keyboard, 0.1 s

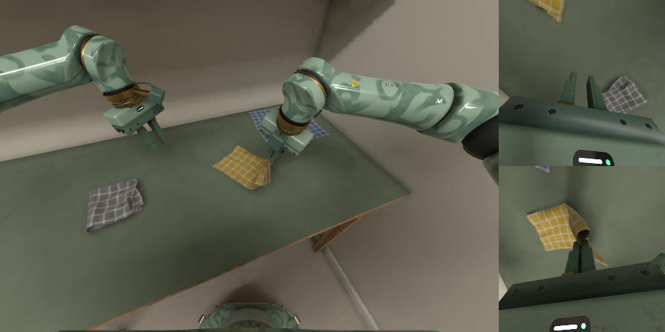R 64 339 318, -19 97 14, 77 24 -60, 2. L -251 313 345, 15 99 -4, -42 3 -91, 19. Base. Head 0 50. Camera 1253, 0 77 64, 100 0 0

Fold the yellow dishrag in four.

R> a7 r2 w4 k1 l1 x2
